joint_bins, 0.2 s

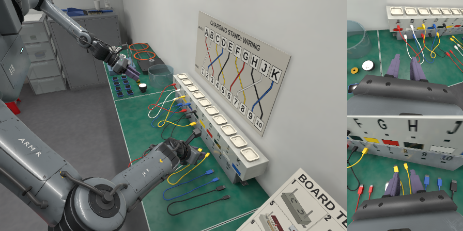R joints 43 42 -81 88 -4 -26 -111, 592 -150 67, 69 33 -64, 43 -90 0, 30. L joints 78 86 -121 121 2 -20 -102, 463 352 186, 72 -25 -64, -33 -94 0, 30. Torso joints 524. Base. Camera 294 -663 713, 27 74 -61, 94 -34 1

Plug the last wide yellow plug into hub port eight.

135 113 126 96 120 157 122 57 128 128 128 129 129 128 128 81 128 128 128 128
